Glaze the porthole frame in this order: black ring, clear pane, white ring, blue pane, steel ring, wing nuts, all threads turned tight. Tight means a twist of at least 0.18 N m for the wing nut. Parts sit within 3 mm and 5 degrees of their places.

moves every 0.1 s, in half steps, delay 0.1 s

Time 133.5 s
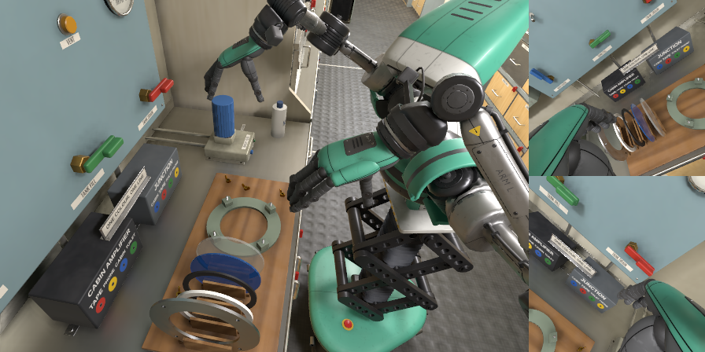C542 R488586419500600500400500506096t515488623i521606624m504606625r487607622l472604602e550572488 L532587340500600500600500494096t515512623i521394624m504394625r487393622l472396602e605593295

hold
R503492501 L503492501
R504474500e509474499 L504476500e504478500
R504458500e515454498 L504460500e506462499
R504450500e517444497 L503452501e508450498
R500468500e512458497 L501466502e509454499
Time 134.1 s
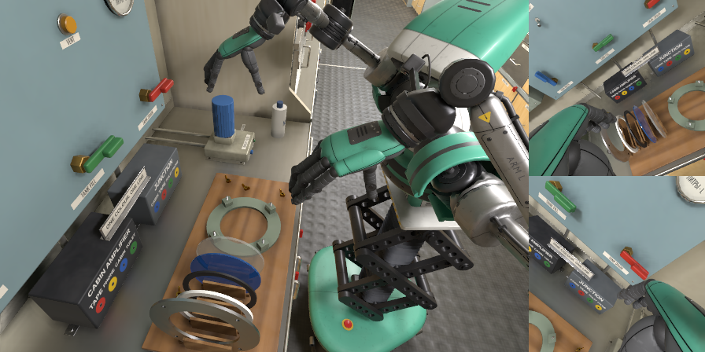C542 R489581419500600500400500506096t515488623i521606624m504606625r487607622l472604602e552567488 L532582340500600500600500494096t515512623i521394624m504394625r487393622l472396602e606589295

R496484500e506476499 L496482500e505472501
R494500501
hold
hold
hold
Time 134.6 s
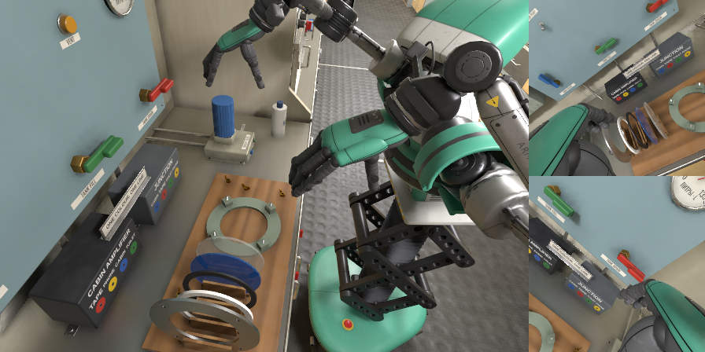C542 R488578419500600500400500506096t515488623i521606624m504606625r487607622l472604602e553561487 L532578340500600500600500494096t515512623i521394624m504394625r487393622l472396602e607582295

R503496501
B500501499
B500507496
B501518490
B502530483
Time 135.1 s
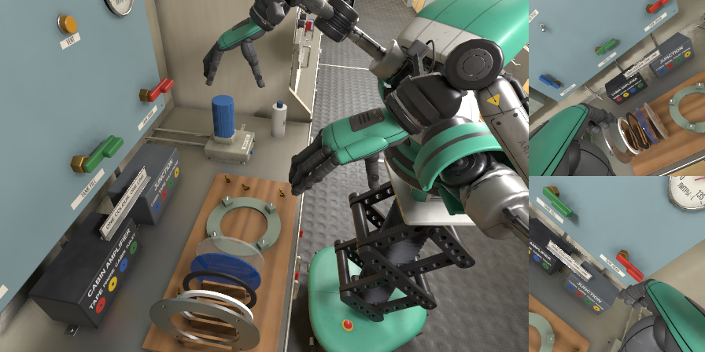C542 R488577420500600500400500507096t515488623i521606624m504606625r487607622l472604602e553561487 L531578340500600500600500493096t515512623i521394624m504394625r487393622l472396602e607582295

B503540477
L497504488 B503547474
B503552471
B503552471
B504548472
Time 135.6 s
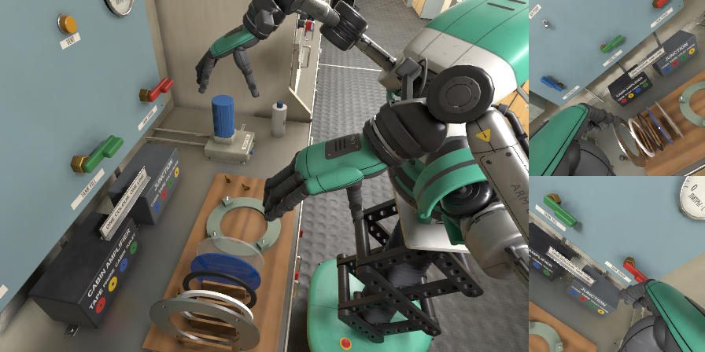C542 R485577408500600500401500515096t515488623i521606624m504606625r487607622l472604602e556561472 L521578325500600500599500485096t515512623i521394624m504394625r487393622l472396602e594582276

B503541476
B502533481
B501522487
hold
hold
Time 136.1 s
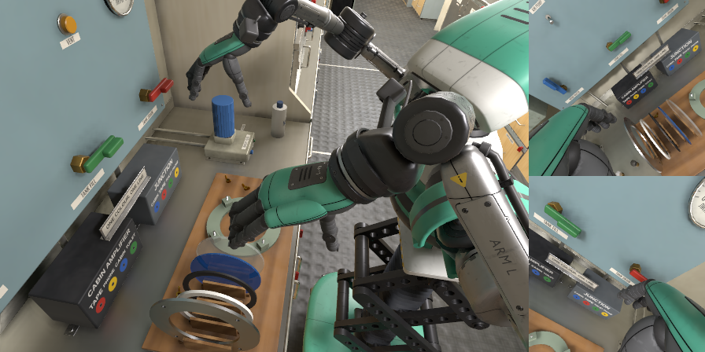C542 R482578400500600500402500522096t515488623i521606624m504606625r487607622l472604602e557561458 L512579315500600501598500478096t515512623i521394624m504394625r487393622l472396602e580582260

hold
hold
hold
hold
R500500496
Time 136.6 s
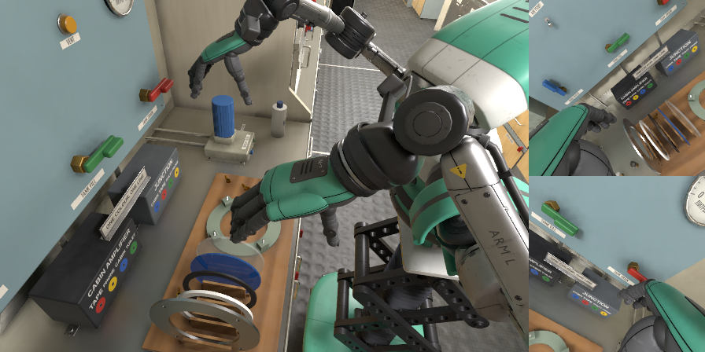C542 R482577401500600500402500522096t515488623i521606624m504606625r487607622l472604602e557561458 L512578316500600500598500478096t515512623i521394624m504394625r487393622l472396602e580582260

hold
hold
hold
hold
hold
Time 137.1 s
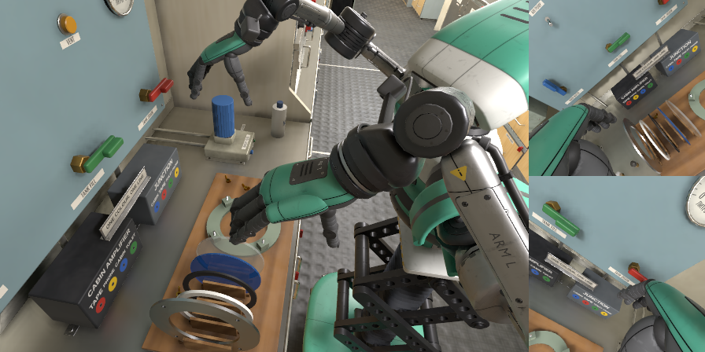C542 R482577401500600500402500522096t515488623i521606624m504606625r487607622l472604602e557561457 L512578316500600500598500478096t515512623i521394624m504394625r487393622l472396602e580582260

Li501500500r500508501l500501501
Li502500500m501500500r500538496l502520507
Lm502500500r502562471l505552498
Li502500500r502552451l507562471
Lr503525452l505540452
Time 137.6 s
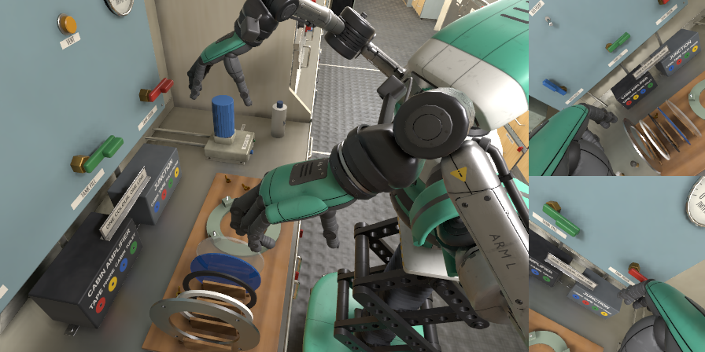C542 R482577401500600500402500522096t515488623i521606624m504606625r487607622l472604602e557561457 L512578316500600500598500478096t515512623i523394624m505394625r488448605l475436606e580582260

hold
Ll500499483
Ll501500498
Rm500499500 Lr500500499l501500498
Ri498500500m500485500r500492501l500499501
Ri496500500m500453485r500462496l502480507
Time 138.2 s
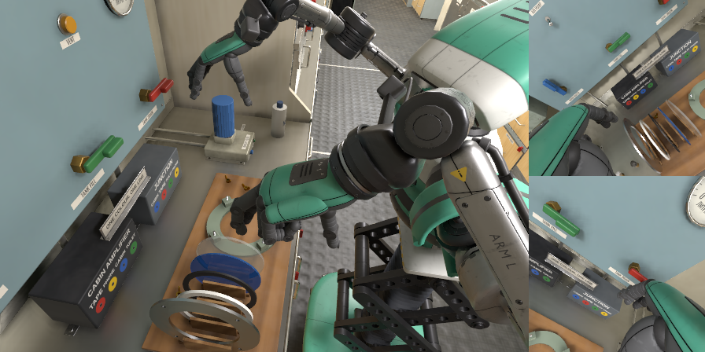C542 R482577401500600500402500522096t515488623i521606624m504606625r487607622l472604602e557561457 L512578316500600500598500478096t515512623i524395624m506394625r490460567l479462561e580582260

Ri495500500m501445465r502438471l505448498 Ll500499499
Rm502460454r502448450l507438471
Ri498500500m502484465r503475452l505460452
Rr501496474
Rl500501483
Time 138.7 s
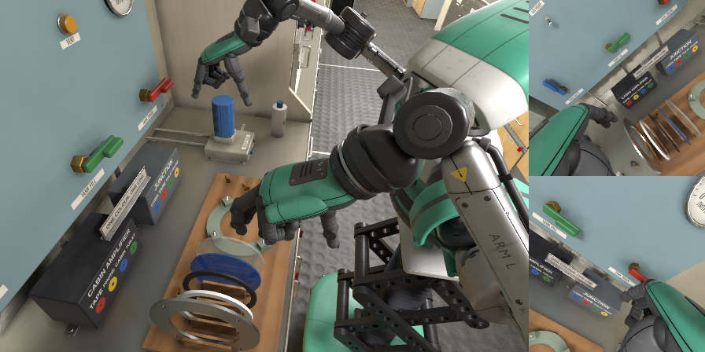C542 R482577401500600500402500522072t515488623i516604624m505546584r490541583l478542588e557561457 L512578316500600500598500478096t515512623i524395624m506394625r490460566l479461559e580582260

Rr500500498l501500498
R511504510498498501500t500505501i500495501r500500499l500501498 L497502502500506500500t500495501i500509501m500506500
R528512530496496500500t500511501i500489501 L490508506500516500500t500489501i500514501m500511500
R545520552493492500500t500512501i500488501 L482516513500528500500t500489501i500513500m500512500
R558526568491490501500t500513500i500488500 L475522520500538500500t500487500i500511500m500512500
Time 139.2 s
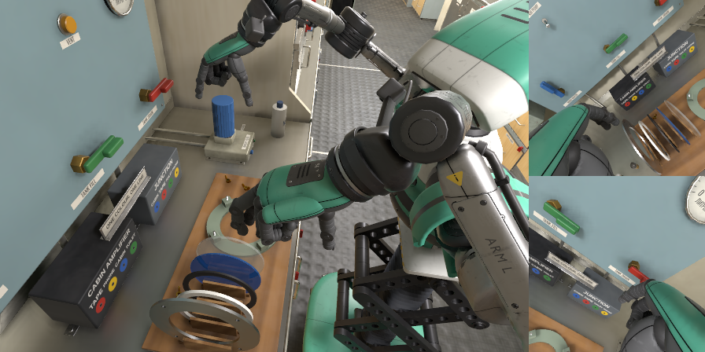C542 R483578402500600499402500521067t515491624i515602625m506544575r490540567l479539561e558562462 L512579316500600500597500475095t515509624i524401625m506397625r490460566l479461559e579583260

R563528574489488502500t500512500i500487500 L469528521500548500500t500488500i500512500m500512500
R566530575488488500500t500513500i500487500 L464530522501554502500t500488500i500512500m500512500
R567528572488488500500t500513500i500487500 L464532522501556502500t500488500i500512500m501512500
R567530572490488499500t500511500i500488500 L462532523501556502500t500489500i500512500m501512500
R565528573490488499500t500509500i500488500 L462532523501558502500t500490500i500507500m500512500
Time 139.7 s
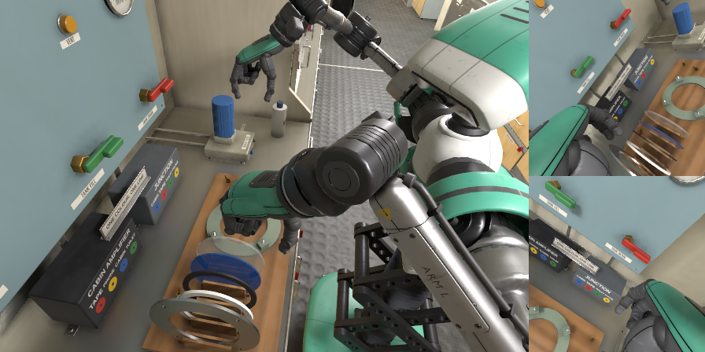C542 R498585419499600491401500512036t515511624i515580625m506544575r490540566l478539560e571572488 L504585321500600500580500441055t515490624i524421625m506417625r490460566l479461559e575584260

R565530573490488499500t500509500i500490500 L462532523501558502500t500491500i500505500m500505500
R565530573490488499500t500509500i500496500 L462532523501558502500t500497500i500503500m500505500
R565530573488488500500t500499500 L462532523501558502500t500497500m500503500
R560526569490488499500t500510498i501488497m500500498r500500498l501500499 L462534523501558502500t500497499i500502499m500502499
R552524559493490500500t500502500i500498500m500499500r500500499l501500500 L461540524501558502500t501484496i499508498m499507497r500499498l500500499
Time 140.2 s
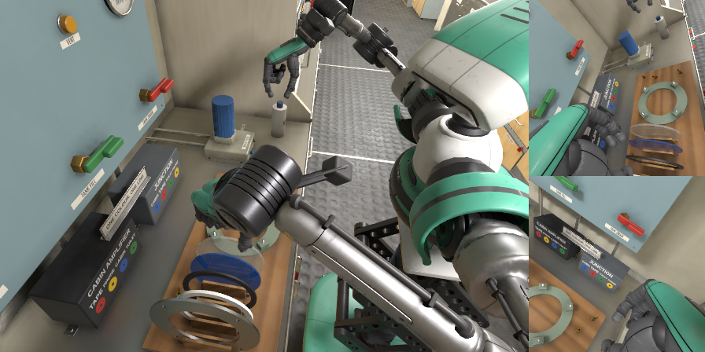C542 R514592437499598482400499502014t515526625i516566625m506544574r490540566l478539560e593584505 L495593327500600501542500409031t515477624i524432625m507430625r490460566l479461559e570571266

R537516541495494499500t501509498i501493498m500499500 L461550524501558502500t500498500i500501500m500501500r500499500l500500501
R516508518t502522492i503481492m500500498r500501498l500500498 L464562522501554502500t501490498i499505499m500505499r500500499l500500499
Rt500502500i500499500m500501500r500500501l500499500 L470572516501544502500t499506502i500496501m500497502r500500501l500500501
Rt501507498i501495499m500500498r500500499l500500499 L480578510500530500500e460524515
R500498500500500500500t499490503i498512504m500500502r500500502l500500501 L489576504498516501500m500497501e475530501
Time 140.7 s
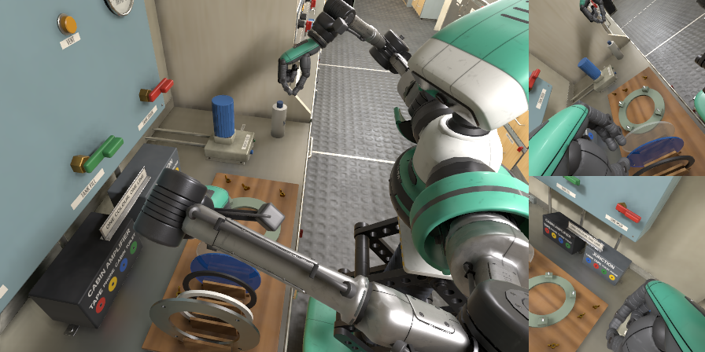C542 R524597447500597476400499496000t516540621i517552621m507544573r490540565l479539558e606589510 L485608333500600501491501400016t516467623i523437624m506436624r490460565l479461559e555566276

Ri498510503r500500501 L497570502
R503498501 L501556502
L502546499
L500530500
hold
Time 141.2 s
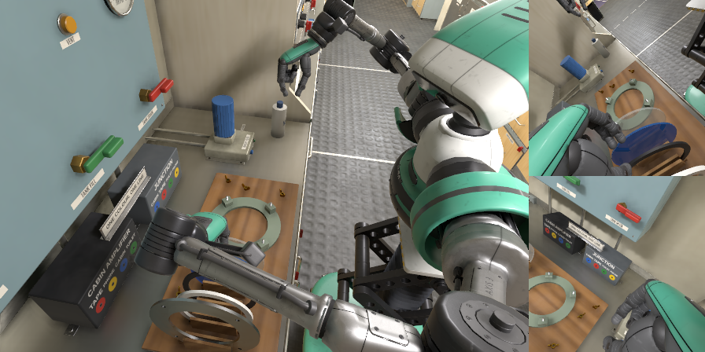C542 R524597447500597476400499496009t515530624i515563625m507544575r490540566l479539559e606589510 L484624334500600500483500401025t515473624i523433625m506433625r490460566l479461560e551572275

hold
hold
L502498499
hold
hold
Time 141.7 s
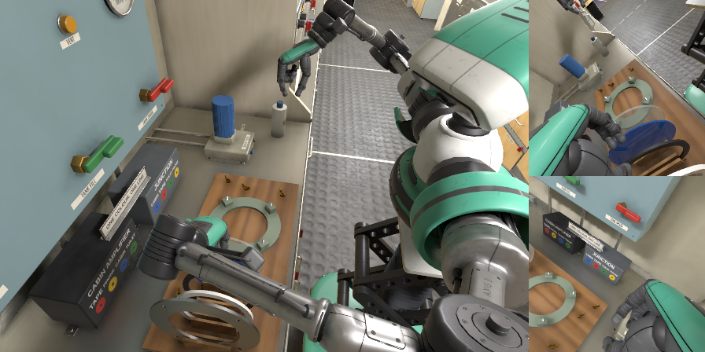C542 R524597447500597476400499496009t515530624i515563626m507544575r490540566l479539559e606589510 L484626334500600500484500401025t515473624i523433625m506433625r490460566l479461560e551573275

L502520499500502500500
L504540500
L503548498
L502540499
L502524499
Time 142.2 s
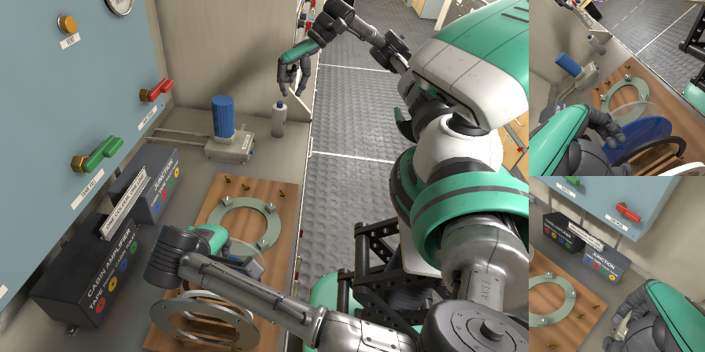C542 R524597447500597476400499496009t515530624i515563626m507544575r490540566l479539559e606589510 L484632334500600500483500401025t515473624i523433625m506433625r490460566l479461560e551574274

hold
hold
hold
hold
Lt500496500i500502500m500503500
Lt500494500i500504500m500505500
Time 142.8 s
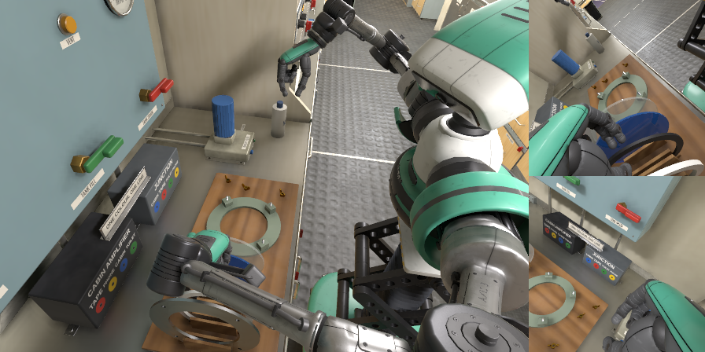C542 R524597447500597476400499496009t515530624i515563626m507544575r490540566l479539559e606589510 L484635333500600500483500401025t515473624i523433625m506433625r490460566l479461560e551575274

Li500504500m500505500
Lt500495500i500505500m500505500
Lt500495500i500505500m500505500
Li500505500m500505500
Lt500495500i500505500m500505500
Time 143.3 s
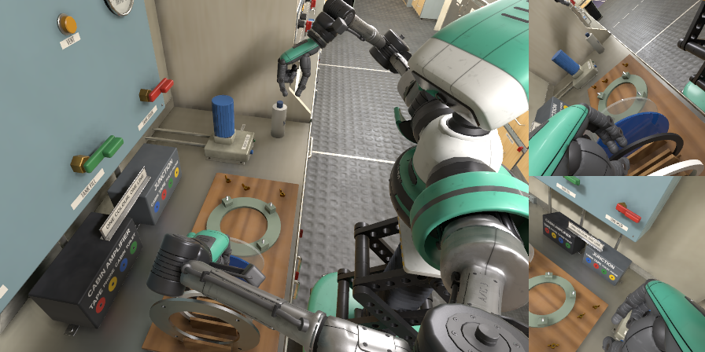C542 R524597447500597476400499496009t515530624i515563626m507544575r490540566l479539559e606589510 L484635333500600500483500401011t515466625i523440625m506440625r490460566l479461560e551575274

Lt500495500i500505500m500505500
Lt500495500i500505500m500505500
Lt500499500i500505500m500501500
Lt501490496i499504498m500504497r500500499l500500499
L500500500t503473488i497511495m499512493r500500497l500500497
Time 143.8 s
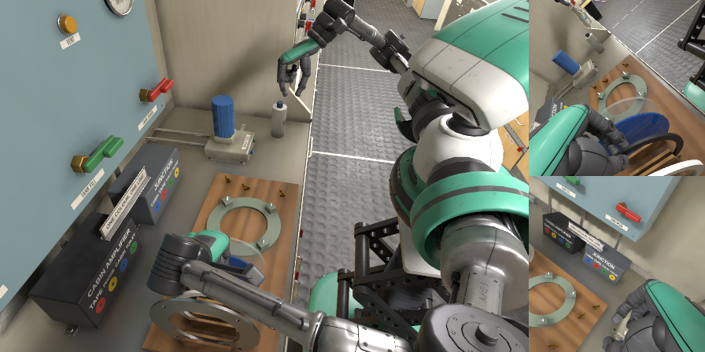C542 R524597447500597476400499496009t515530624i515563626m507544575r490540566l479539559e606589510 L484635333500600500483500401001t515462625i524446626m506446626r490460566l479461560e551575274

Lt506460477i496518490m498518489l501500497
Lt506459475i495521489m498520488r500500497
Lr500500497l501499498
Ll501500498
L500496500i495520490r500500497l500500498
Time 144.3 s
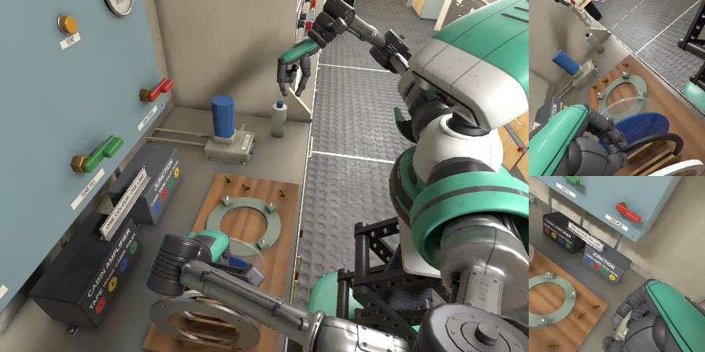C542 R524597447500597476400499496009t515530624i515563626m507544575r490540566l479539559e606589510 L484635333500600500483500401000t515459624i524447625m506447625r490460562l479460556e550575274

L500478500r500500497l500500498
L500456500
L500438500r500499497l500499498
L502426499
L502406499
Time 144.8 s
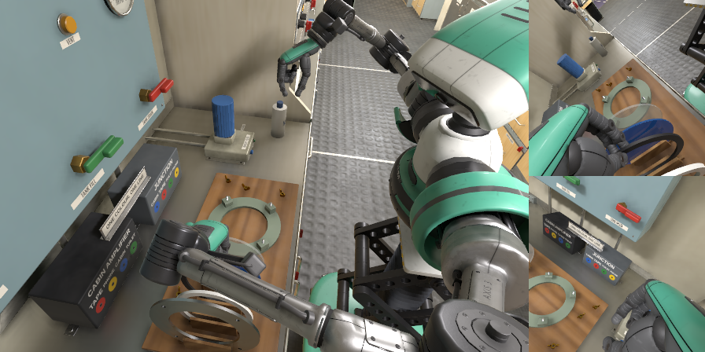C542 R524597447500597476400499496009t515530624i515563626m507544575r490540566l479539559e606589510 L484626333500600500483500401000t515459624i524447625m506446625r491459558l479460553e551574274

L500384500r499499499l500499499
L501370502
L502372508
L508396540491500501500r500498499l500500499e488458538
L512428577482500501500e478460548
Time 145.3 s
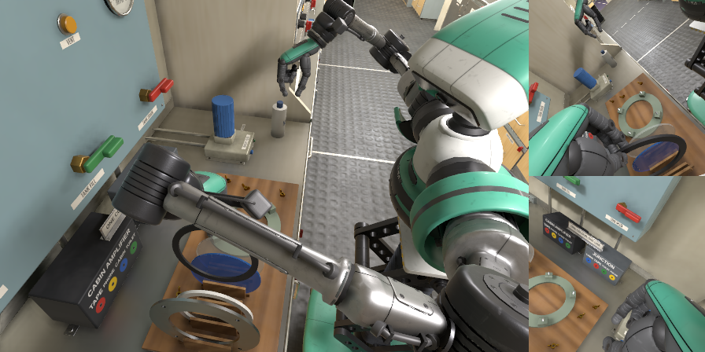C542 R524597447500597476400499496009t515530624i515563626m507544575r490540566l479539559e606589510 L484597334499600500483500401000t515459624i524447625m506446625r490458556l478458552e552565278

L519466612476500503500e470464558
L520494630473500505500e459476564
L522510636470500504500e448490573
L521516632473500505500e445496580
L519528608475500506500e455502572
